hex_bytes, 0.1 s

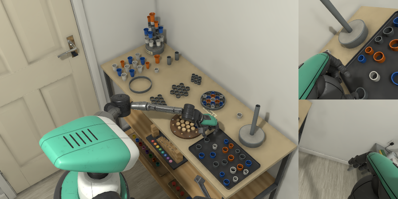R 188 1133 508, 0 100 0, 97 0 23, 96, tips 15 -12 123, 21 106 124, 4 106 125, -13 107 122, -28 104 102. L 195 1334 1045, 3 100 1, -95 3 -32, 21, tips 15 -22 124, 15 -72 126, 6 -44 73, -10 -40 66, -22 -39 60. Base. Camera 1395, -6 71 70, 100 8 0

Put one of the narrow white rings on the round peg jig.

8008008008008008000008008008008008008008008008008008008008008008008AB7ED840800800800C89800800800800800800800800800800800800800800800800800800
